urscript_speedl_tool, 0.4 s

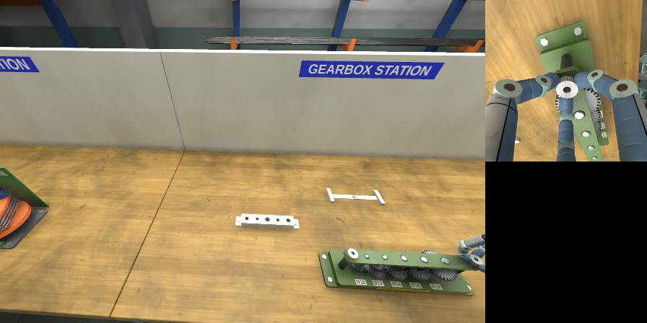R 610 519 200, -1 100 0, -77 0 -64, 22, tips 0 -18 146, 17 10 146, -17 10 146. Base. Camera 646, 0 66 75, 100 0 0

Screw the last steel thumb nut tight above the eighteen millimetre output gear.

speedl(in_tool([0.002, 0.000, 0.001, 0.00, 0.01, -0.82]), a=5)
rq_move(197)
set_thumb([0.000, -0.017, 0.003])
set_index([0.020, 0.010, 0.004])
set_middle([-0.019, 0.010, 0.004])
set_base([0.000, 0.000, 0.000])
